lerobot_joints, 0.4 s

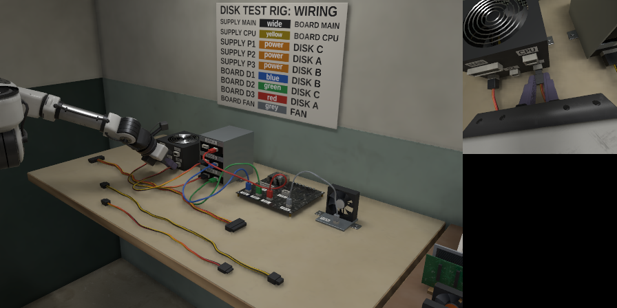R joints -77 97 109 113 -46 -41 115, 808 183 28, 70 4 -71, 6 -100 0, 16. Torso joints 651. Base. Camera 29 -907 549, 66 67 -34, 71 -70 0
{"j1.pos": -76.6, "j2.pos": 96.5, "j3.pos": 109.2, "j4.pos": 113.0, "j5.pos": -45.6, "j6.pos": -40.6, "j7.pos": 114.6, "grip.pos": 15, "t1.pos": 651.5, "forward.pos": 0.0, "left.pos": 0.0, "turn_left.pos": 0.0}

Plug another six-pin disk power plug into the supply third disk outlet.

{"j1.pos": -74.2, "j2.pos": 96.3, "j3.pos": 109.4, "j4.pos": 109.6, "j5.pos": -47.0, "j6.pos": -39.8, "j7.pos": 115.6, "grip.pos": 0, "t1.pos": 651.4, "forward.pos": -0.2, "left.pos": 0.0, "turn_left.pos": 0.0}
